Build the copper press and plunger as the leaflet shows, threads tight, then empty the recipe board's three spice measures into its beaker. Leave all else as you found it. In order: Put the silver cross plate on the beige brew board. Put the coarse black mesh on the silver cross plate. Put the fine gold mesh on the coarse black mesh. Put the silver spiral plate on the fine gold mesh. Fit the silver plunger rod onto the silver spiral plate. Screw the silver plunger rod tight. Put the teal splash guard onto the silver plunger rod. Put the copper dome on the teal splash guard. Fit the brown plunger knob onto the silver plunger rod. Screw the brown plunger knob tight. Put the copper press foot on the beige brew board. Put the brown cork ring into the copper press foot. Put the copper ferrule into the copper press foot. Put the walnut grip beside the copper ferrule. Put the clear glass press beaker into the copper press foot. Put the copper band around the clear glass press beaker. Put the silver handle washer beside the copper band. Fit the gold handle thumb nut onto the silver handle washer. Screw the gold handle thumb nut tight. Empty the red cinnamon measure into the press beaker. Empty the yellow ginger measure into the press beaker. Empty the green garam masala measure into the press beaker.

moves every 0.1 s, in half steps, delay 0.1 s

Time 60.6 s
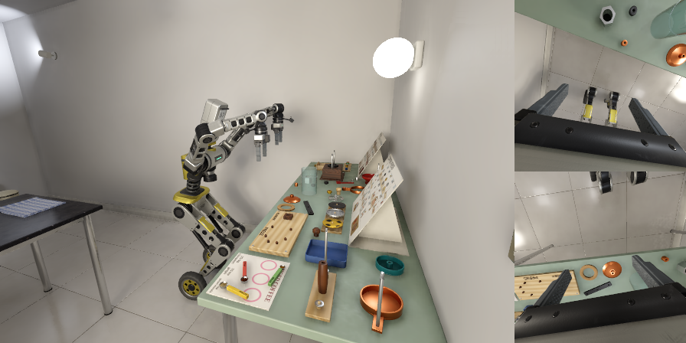C515 R507570579500600500528500596110e438532564 L536563658500600500472500404110e488527709

hold
R500496500 L500496500
R500488500e500488500 L500488500e500488500
R500476500e500474500 L500476500e501474502
R500464500e499462498 L500464500e501462502
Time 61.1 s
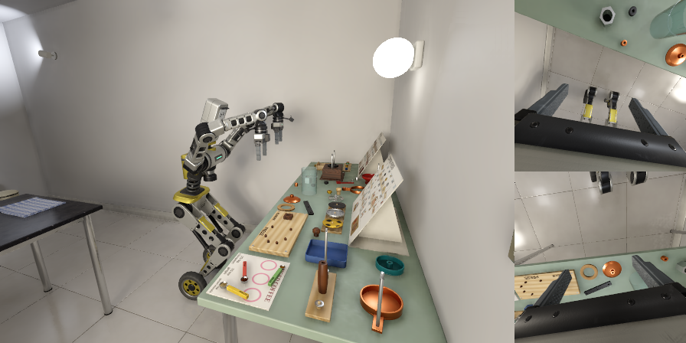C515 R507566579500600500528500596110e438529564 L536559658500600500472500404110e488525709

R500456500e500458500 L500456500e499458498
R500448500e501456504 L500446500e498458494
R500450500e501458504 L500450500e499460496
R500456500e501458502 L500458500e500460500
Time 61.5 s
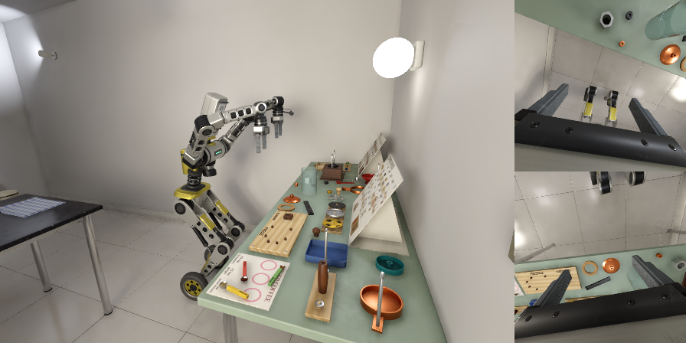C515 R507556579500600500528500596110e438520565 L536549658500600500472500404110e488516708

R500460500e500458500 L500460500e500460500
R500460500e500458500 L500458500e500458500
R500458500e500458500 L500458500e500458500
R500460500e499460498 L500462500e500458500
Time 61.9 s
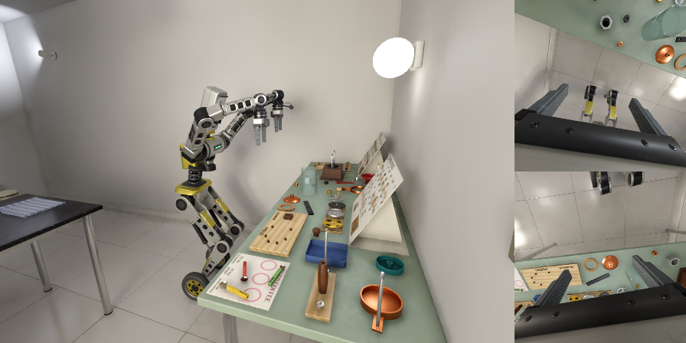C515 R507547579500600500528500596110e438511565 L536540658500600500472500404110e488507708

R500460500e500460500 L500462500e500458500
R500460500e500460500 L500458500e500460500
R500460500e500460500 L500458500e500460500
R500462500e500460500 L500462500e500460500
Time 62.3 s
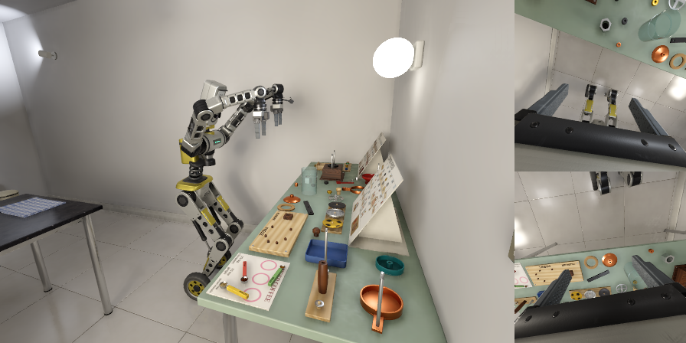C515 R507539579500600500528500596110e438502565 L536532658500600500472500404110e488498708

R500462500e500460500 L500462500e500460500
R500460500e500460500 L500460500e500460500
R500460500e500460500 L500460500e500460500
R500462500e499460498 L500462500e501460502
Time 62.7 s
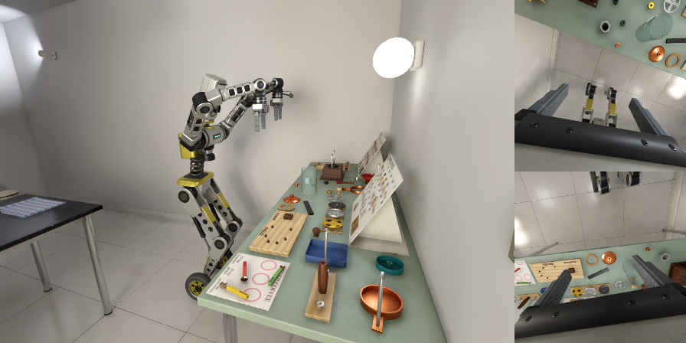C515 R507530579500600500528500596110e438493565 L536523658500600500472500404110e488490708

R500470500e499462496 L500470500e502458506
R500480500e498470494 L500480500e502468506
hold
hold
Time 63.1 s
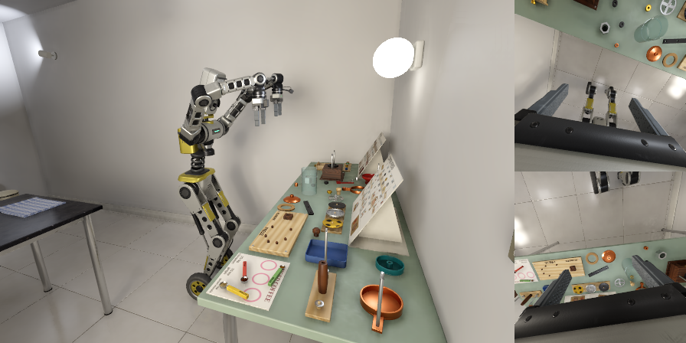C515 R507526579500600500528500596110e438487564 L536519658500600500472500404110e488483709

hold
hold
hold
B497500496
B488500485
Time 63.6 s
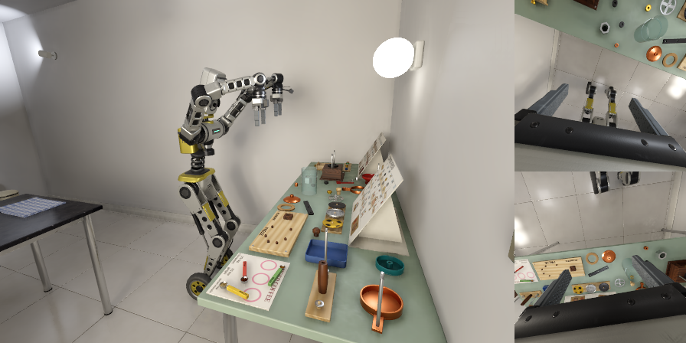C515 R507526579500600500528500596110e437488564 L536519658500600500472500404110e488484709

B476501471
R493498498 L493496498 B465501456
B456502445
B448503436
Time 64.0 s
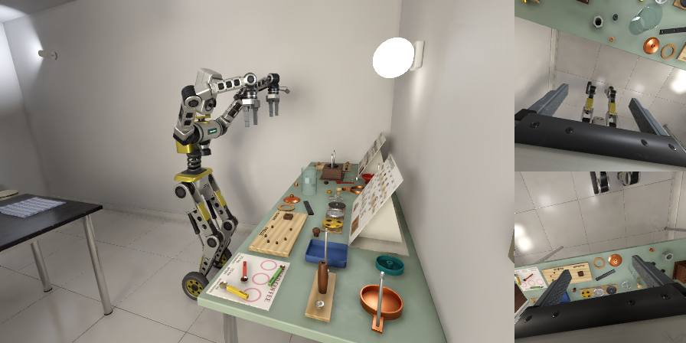C515 R487526573500600500538500593110e412488566 L524519649500600500463500407110e480484703

R497498499 L499500498 B443504429
B442504426
B442504427
B445504431
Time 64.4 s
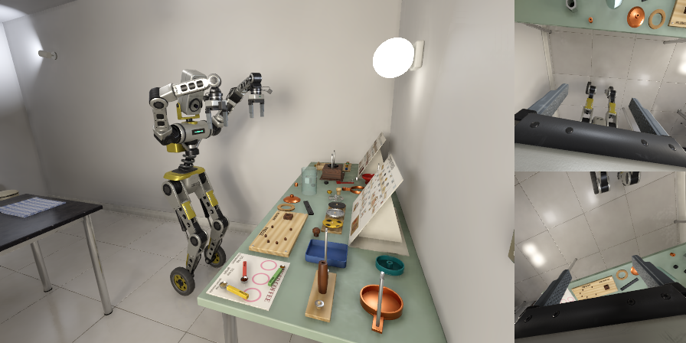C515 R442526568500600500556500583110e367488578 L495519635500600500444500417110e463484697

B450503437
B458502447
B468501459
R504502500 L504502500 B479501472
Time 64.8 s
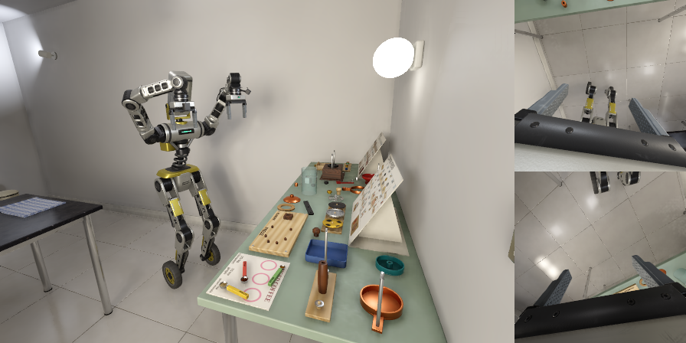C515 R405525572500600500570500571110e336488593 L469519628500600500430500428110e450484695

B490500486
R506500500 L507500502 B502500492
B515500486
L503502497 B526500472
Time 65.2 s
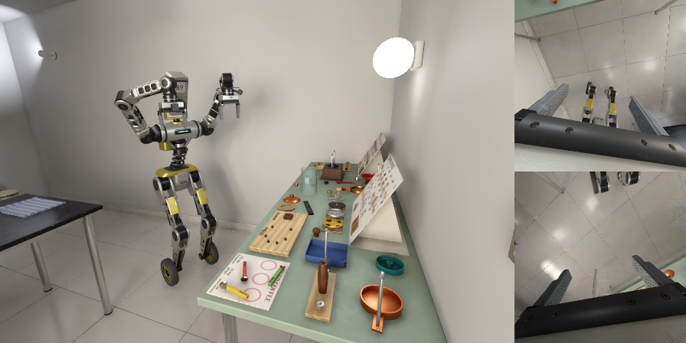C515 R398525573500600500573500568110e332488594 L464518626500600500427500432110e450484692

R500504496 B537498459
L498502494 B546497448
R499502496 B554497439
B560497432
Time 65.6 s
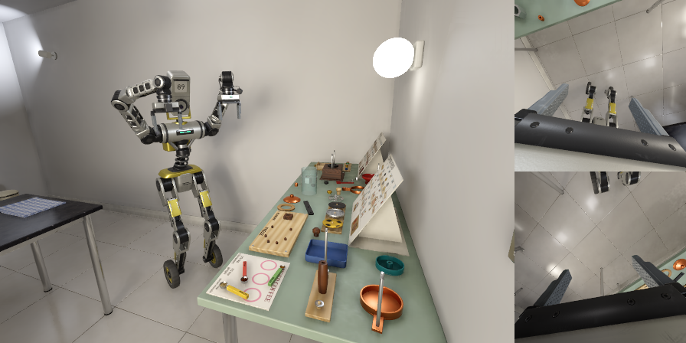C515 R393526555500600500581500558110e329488585 L465519599500600500419500442110e460484663

R499500498 L499500498 B564496427
B566495425
B566495425
B564496428
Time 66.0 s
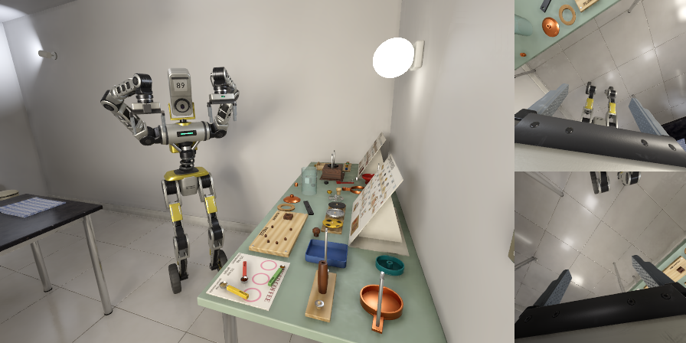C515 R378526529500600500592500539110e322488572 L458519557500600500408500461110e467484620

B559496433
B553497440
B545498449
B535498460
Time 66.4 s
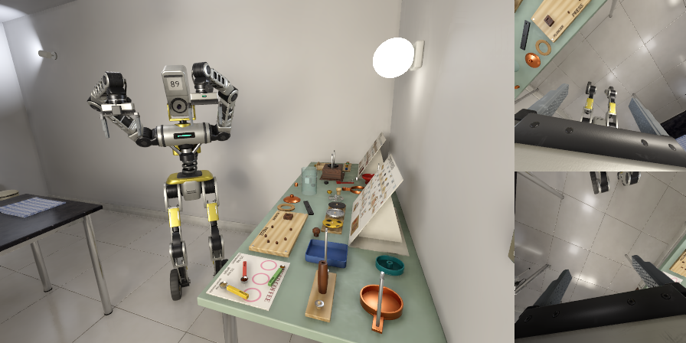C515 R360526509500600500598500520110e314488562 L444519520500600500402500479110e466484583

B524499472
R501498504 L501498504 B513500485
R503498503 L504498505 B506500498
B507500509
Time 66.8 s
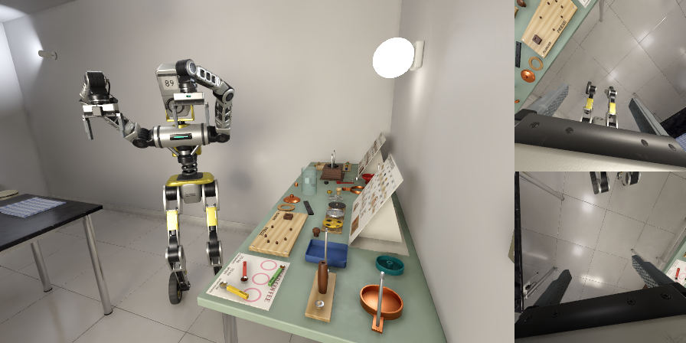C515 R353526503500600500599500513110e312488559 L437519508500600500401500487110e464484572

B515500518
B524501527
R502502495 B533501536
L504502499 B540502545
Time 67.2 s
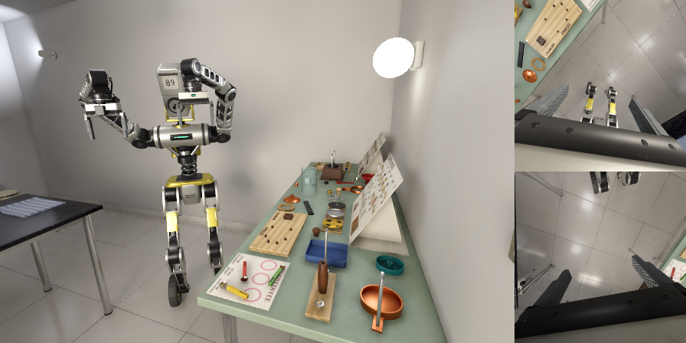C515 R362526494500600500598500520110e319488544 L446519504500600500402500480110e470484569

R504500499 B547502553
B553503560
B558503566
B563504571
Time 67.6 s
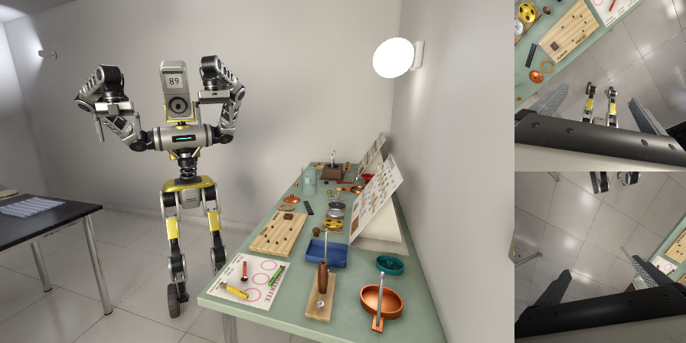C515 R389526470500600500594500535110e340488511 L470519494500600500407500464110e484484562

L503500501 B566505575
B569505579
R504500500 B570505581
R503500501 B571506582
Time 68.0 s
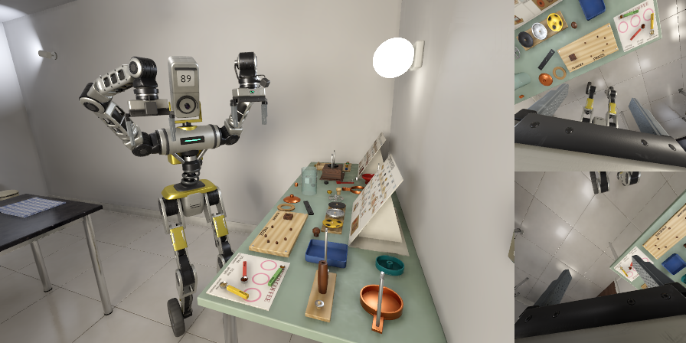C515 R432526445500600500583500556110e375488473 L506519487500600500417500444110e504484556

L501500502 B571506581
B570505580
B568505578
B565504574
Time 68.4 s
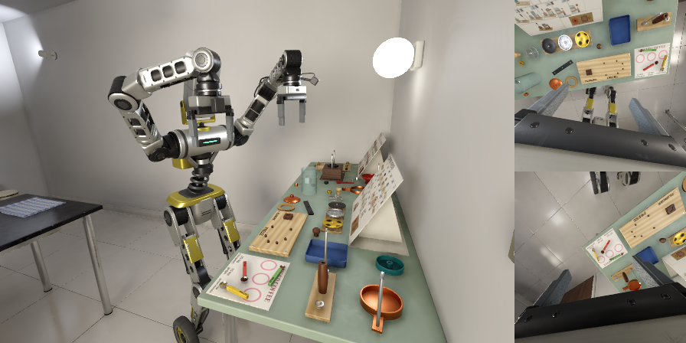C515 R483526430500600500567500574110e420488444 L544519489500600500433500426110e525483556

B560504569
B555503564
B550503557
B544502550
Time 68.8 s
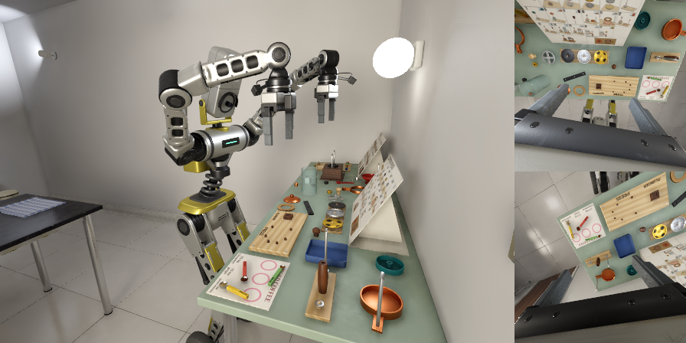C515 R527526428500600500551500586110e461488429 L575519497500600500449500414110e542483559

R497500499 L497500499 B537501542
B529501533
R496498500 B521501524
L497498499 B512500515
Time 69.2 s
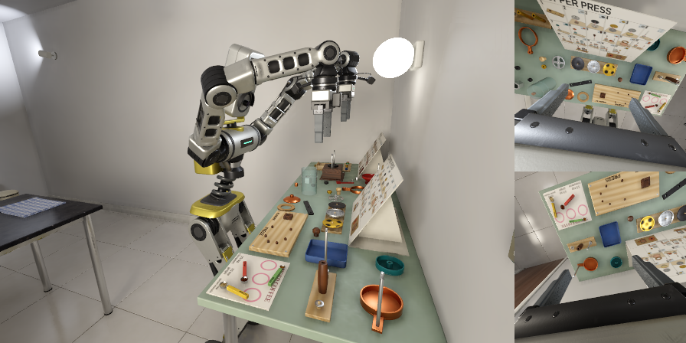C515 R552526430500600500540500591110e484488424 L591519505500600500460500408110e551483561

R496498500
hold
L497498499
hold
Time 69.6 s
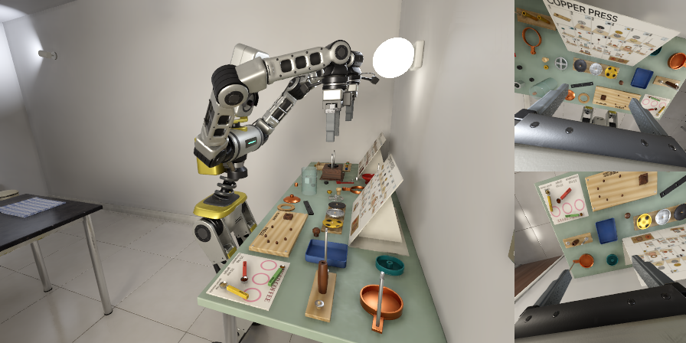C515 R555525430500600500539500592110e485488423 L593519506500600500461500408110e552484561

hold
hold
hold
L501526519501486504500e514508529
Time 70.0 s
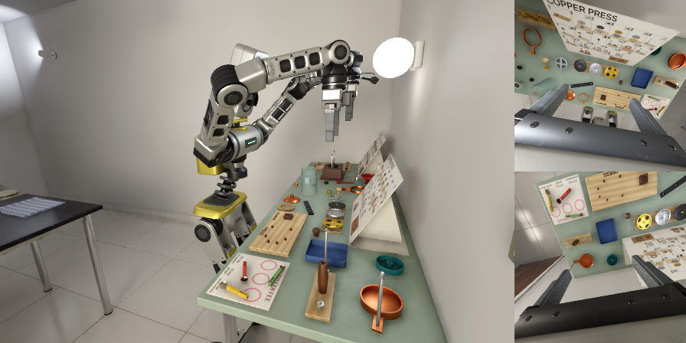C515 R555526430500600500539500592110e485488423 L593519506500600500461500408110e552484561

L505554541502470506500e524512555
L510578558501458508500e523514570
L509590565502452510500e527524580
L507596568501450513500e532536582
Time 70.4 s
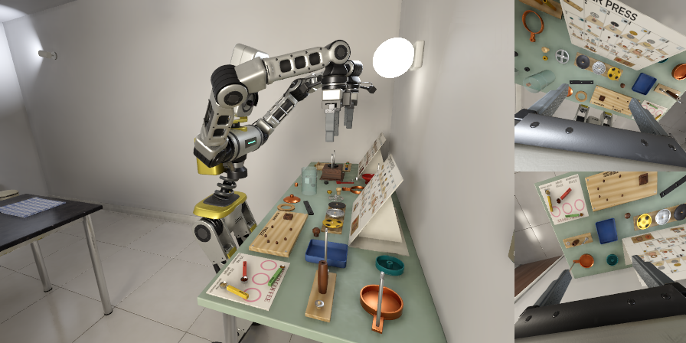C515 R555526430500600500539500592110e485488423 L595531515495600501484500401110e557487575

L508596570500450511496e533548584
L508596570500448511500e531560584
L509594567498448512500e526566582
L509596567496448512500e519572581
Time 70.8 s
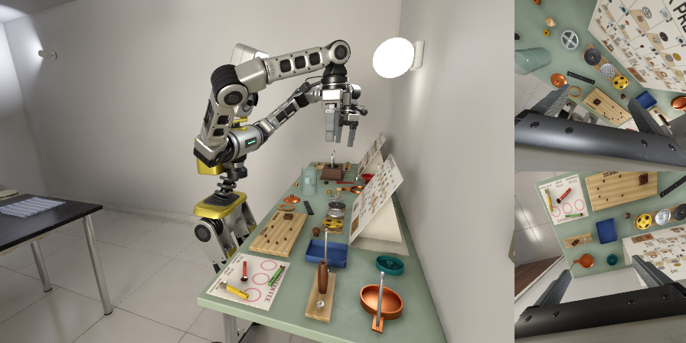C515 R555526430500600500539500592110e485488423 L596552530487599497522500402106e563499593

L509596567495448510500e507568579
L509596567495448510500e500570577
L511594567495448509497
L511596567495450509500e486566568
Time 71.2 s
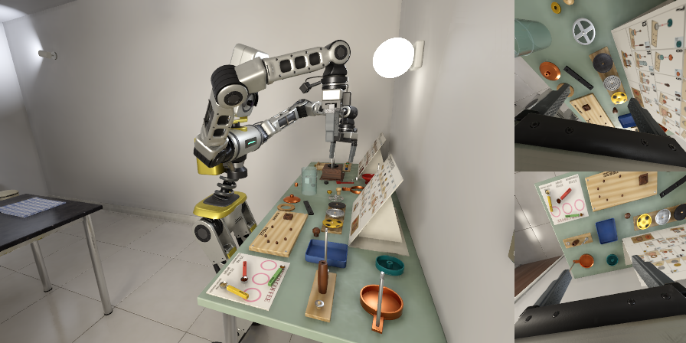C515 R555525430500600500539500592110e485487423 L598573544482598488557500418106e564514610

L513594566492450507500e480566564
L513594566492448507500e473564562
L513594566491448506500e472562554
L512590558491454504500
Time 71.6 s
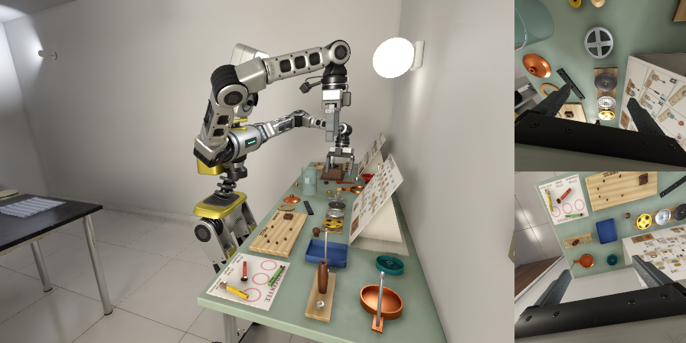C515 R555526430500600500539500592110e485488423 L601593558484596476584500446103e558528623

L511582549493462503500
L507562529496478501500
L503544512498492501500
L501526502500498500500
